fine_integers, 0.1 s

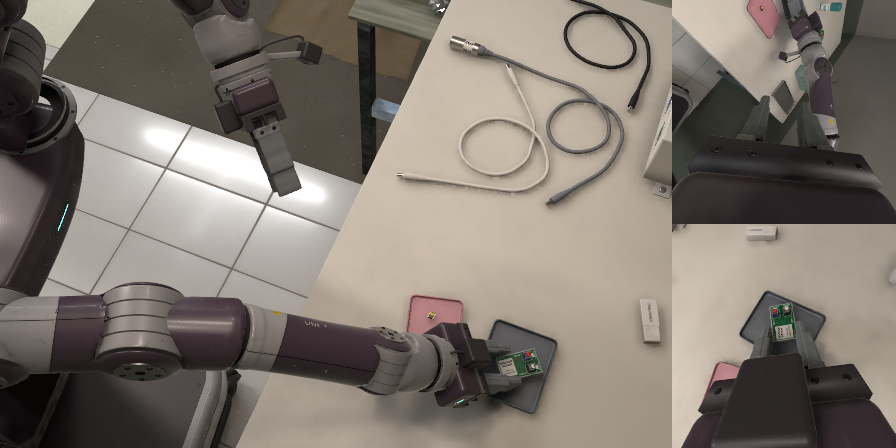R 750 59 26, 65 37 -66, 48 -88 -1, 34. L 443 146 239, 49 -60 -63, 39 -50 77, 40. Camera 686 -344 1123, -17 45 -88, 96 27 -5
74958,5932,2633,-26029,-6673,-11710,3385,44278,14607,23880,21551,7589,3705,3975

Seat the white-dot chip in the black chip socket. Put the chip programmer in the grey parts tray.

74927,5913,2295,-26027,-6670,-11717,2415,44279,14612,23880,21555,7589,3707,3975
